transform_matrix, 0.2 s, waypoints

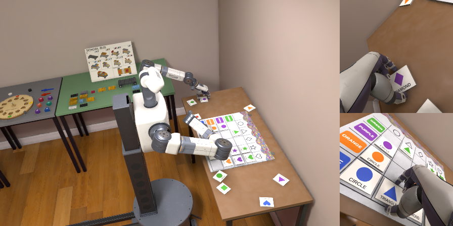R 378 59 23, 0 0 -100, 100 0 0, 37, tips 16 10 125, 15 81 126, 6 43 71, -10 40 63, -21 39 57. L 468 498 15, 0 1 -100, -99 11 0, 37, tips 15 -10 125, 15 -82 126, 6 -43 74, -10 -40 66, -21 -39 59. Base. Camera 47 -1416 1474, 6 78 -63, 98 -16 -11
right matrix: 0.000 1.000 -0.001 0.378 1.000 0.000 0.000 0.059 0.000 -0.001 -1.000 0.023; gripper: 0.037; thumb: 0.016 0.010 0.125; index: 0.015 0.081 0.126; middle: 0.006 0.043 0.071; ring: -0.010 0.040 0.063; little: -0.021 0.039 0.057
left matrix: -0.109 -0.994 0.003 0.468 -0.994 0.109 0.006 0.498 -0.006 -0.003 -1.000 0.015; gripper: 0.037; thumb: 0.015 -0.010 0.125; index: 0.015 -0.082 0.126; middle: 0.006 -0.043 0.074; ring: -0.010 -0.040 0.066; little: -0.021 -0.039 0.059
base: 0.000 0.000 0.000

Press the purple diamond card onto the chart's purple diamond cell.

right matrix: 0.000 1.000 -0.010 0.374 1.000 0.000 0.000 0.059 0.000 -0.010 -1.000 0.030; gripper: 0.041; thumb: 0.016 0.008 0.125; index: 0.015 0.084 0.126; ring: -0.010 0.040 0.064; little: -0.021 0.039 0.058
left matrix: -0.108 -0.994 0.003 0.467 -0.994 0.108 0.006 0.498 -0.007 -0.002 -1.000 0.014; gripper: 0.035; thumb: 0.015 -0.012 0.125; index: 0.015 -0.081 0.126; middle: 0.006 -0.043 0.073; ring: -0.011 -0.040 0.066
